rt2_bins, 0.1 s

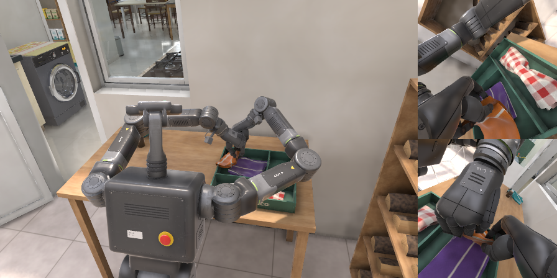R 522 -218 878, -10 0 -99, 3 100 0, 0, tips 15 40 123, 16 55 124, 6 45 63, -10 43 56, -22 42 51. L 447 -214 879, 21 0 -98, 3 100 0, 0, tips 15 -41 123, 16 -56 124, 7 -45 63, -10 -43 56, -22 -42 51. Base. Camera -551 -347 1605, 82 21 -53, 20 -98 -6

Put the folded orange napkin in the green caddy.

0 128 121 121 128 128 128 255 128 128 128 128 128 128 128 128 128 128 128 128 128 128 128 128 121 122 128 128 128 255 128 128 128 128 128 128 128 128 128 128 128 128 128 128 128 128 128 128
